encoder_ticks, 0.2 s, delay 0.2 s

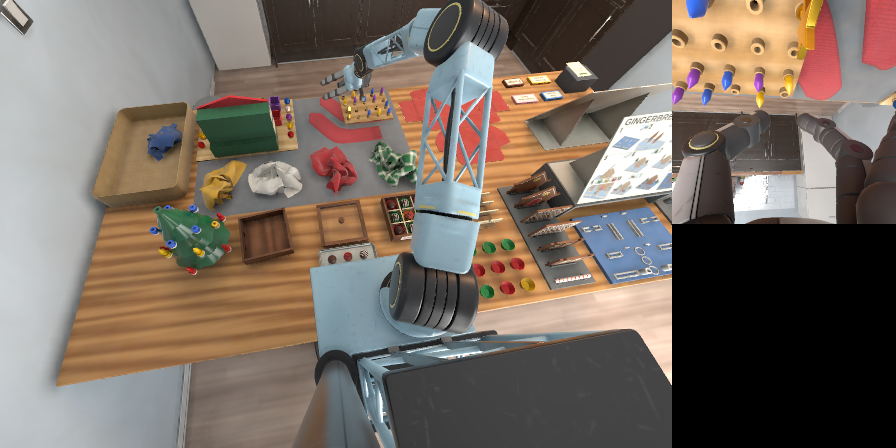R joints 20 61 29 74 -42 18 -70, 1037 -36 905, 57 9 -81, -8 99 5, 32, tips 0 -29 176, 30 125 157, 0 26 178, -30 124 157. Torso joints 526. Base. Camera 1 193 1656, 43 -7 -90, -15 -99 0
2281,2740,2376,2886,1568,2254,1251,32,0,-29,176,30,125,157,0,26,178,-30,124,157,526,0,0,2048

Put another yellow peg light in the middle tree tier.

2273,2866,2410,2670,1648,2333,1092,32,0,-29,176,30,125,157,0,26,178,-30,124,157,527,0,0,2048
